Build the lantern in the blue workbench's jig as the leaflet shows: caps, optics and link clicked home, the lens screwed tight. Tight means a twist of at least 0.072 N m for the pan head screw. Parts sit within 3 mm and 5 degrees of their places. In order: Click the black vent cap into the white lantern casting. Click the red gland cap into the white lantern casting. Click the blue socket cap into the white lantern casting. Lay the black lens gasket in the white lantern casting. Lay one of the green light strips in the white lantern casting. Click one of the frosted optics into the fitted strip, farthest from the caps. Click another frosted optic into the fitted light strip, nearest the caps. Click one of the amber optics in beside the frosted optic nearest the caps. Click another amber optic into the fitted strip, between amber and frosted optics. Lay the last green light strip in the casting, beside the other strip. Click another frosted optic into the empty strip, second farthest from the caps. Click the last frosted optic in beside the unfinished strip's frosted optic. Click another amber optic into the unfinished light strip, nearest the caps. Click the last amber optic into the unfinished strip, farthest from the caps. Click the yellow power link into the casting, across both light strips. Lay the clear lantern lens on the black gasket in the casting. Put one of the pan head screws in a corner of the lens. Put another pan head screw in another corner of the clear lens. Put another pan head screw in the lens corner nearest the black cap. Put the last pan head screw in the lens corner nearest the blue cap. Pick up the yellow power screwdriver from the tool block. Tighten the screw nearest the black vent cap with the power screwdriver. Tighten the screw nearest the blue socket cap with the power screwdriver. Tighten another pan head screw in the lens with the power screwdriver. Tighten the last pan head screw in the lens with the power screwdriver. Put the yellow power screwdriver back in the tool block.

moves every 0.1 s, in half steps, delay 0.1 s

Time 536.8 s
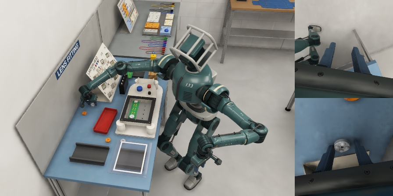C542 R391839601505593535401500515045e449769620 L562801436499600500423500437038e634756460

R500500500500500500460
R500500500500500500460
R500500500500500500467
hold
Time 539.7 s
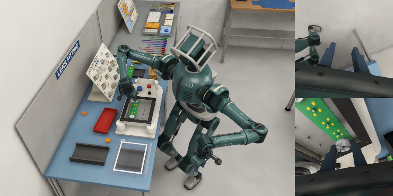C542 R471810581518593531414499551033e453748637 L563801436499600500423500437038e634756460

R504524499
R502508499
hold
hold
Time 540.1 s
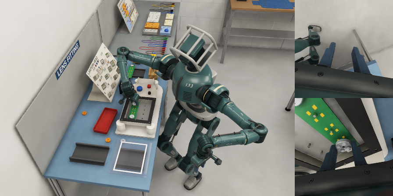C542 R473817580518593531414500552033e453751636 L562801436499600500422500437038e634756460

hold
R501504502
R504508505500498500500
hold
hold
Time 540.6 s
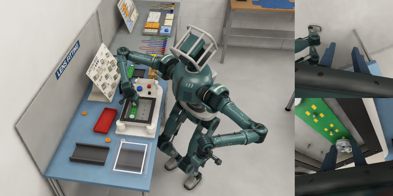C542 R473818581518593531414500551033e453751637 L562801436499600500423500437038e634756460

R500504500
R500508500
R500512500
R500514500
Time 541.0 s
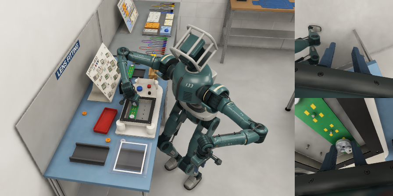C542 R473819581518593531414500551033e453751637 L562801436499600500423500437038e634756460

R500516500e499498492
R500514500
R500514500
hold
